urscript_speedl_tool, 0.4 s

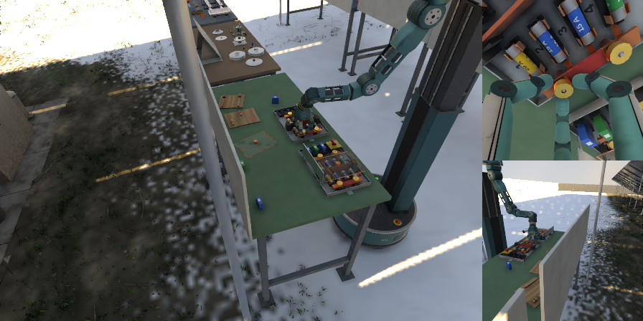R 254 985 1238, 8 99 -10, 63 -12 -77, 30, tips 0 -23 152, 20 12 152, -20 12 153. Base. Camera 1890, -6 69 72, 100 9 0

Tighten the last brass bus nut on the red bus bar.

speedl(in_tool([0.000, 0.000, 0.000, 0.00, 0.00, 0.00]), a=5)
rq_move(243)
set_thumb([0.000, 0.020, -0.005])
set_index([-0.023, -0.014, -0.008])
set_middle([0.026, -0.013, -0.009])
set_base([0.000, 0.000, 0.000])
